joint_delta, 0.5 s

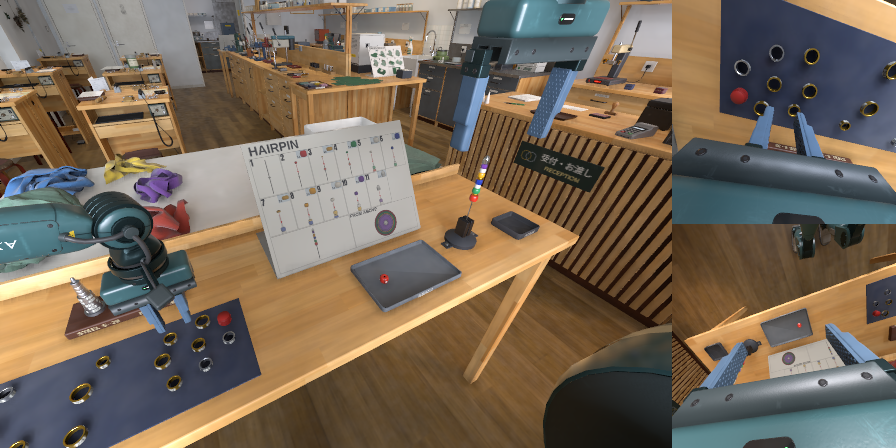R joints -6 128 33 102 -47 102 -150, 348 -332 371, 0 0 -100, 0 100 0, 110. L joints 103 28 -115 93 -79 71 -111, 487 123 62, 1 0 -100, -15 99 0, 29. Torso joints 385. Base. Camera 111 -31 476, 76 -29 -59, -36 -93 0

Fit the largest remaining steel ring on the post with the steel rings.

R500500500501500499500500 L475389495496489464607500 B500500500
